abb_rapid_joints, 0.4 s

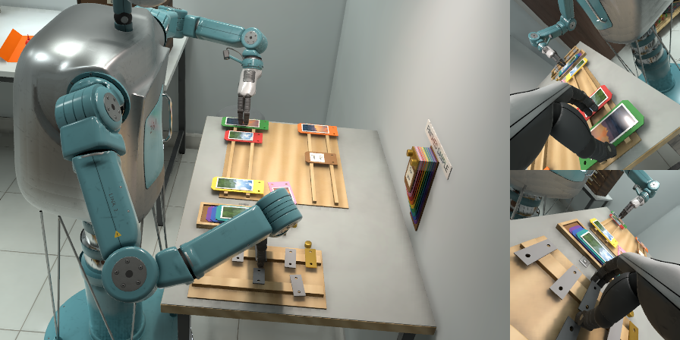R joints 34 45 -23 108 86 -90 -58, 415 -222 16, 0 1 -100, -8 100 1, 56, tips 15 11 124, 21 82 126, 4 82 126. L joints -6 74 9 116 108 -76 -71, 336 344 43, 0 0 -100, -1 100 0, 64, tips 15 -7 125, 21 -86 125, 4 -87 125. Torso joints 272. Base. Camera 390 -1080 808, 0 83 -56, 100 5 7
T_ROB_R: MoveAbsJ [34.3,44.5,-23.5,107.6,85.7,-90.4,-58.1], vmax, fine, tool0;
T_ROB_R: g_MoveTo 56.4;
T_ROB_R: Set_thumb [14.9,10.6,124.5];
T_ROB_R: Set_index [21.2,82.3,125.6];
T_ROB_R: Set_middle [4.2,81.7,125.6];
T_ROB_L: MoveAbsJ [-6.5,74.3,8.8,116.2,108.0,-76.3,-70.8], vmax, fine, tool0;
T_ROB_L: g_MoveTo 64.4;
T_ROB_L: Set_thumb [15.2,-7.4,124.7];
T_ROB_L: Set_index [20.8,-86.3,125.5];
T_ROB_L: Set_middle [4.1,-87.3,125.3];
Set_torso [271.6];
Set_base [0.0,0.0,0.0];

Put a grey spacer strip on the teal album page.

T_ROB_R: MoveAbsJ [34.8,44.7,-23.2,108.0,86.3,-90.8,-57.3], vmax, fine, tool0;
T_ROB_R: g_MoveTo 40.6;
T_ROB_R: Set_thumb [14.9,15.7,124.5];
T_ROB_R: Set_index [21.2,79.2,125.6];
T_ROB_R: Set_middle [4.2,79.0,125.7];
T_ROB_L: Set_thumb [15.3,-7.1,124.7];
T_ROB_L: Set_index [20.9,-86.5,125.5];
T_ROB_L: Set_middle [4.1,-87.1,125.3];
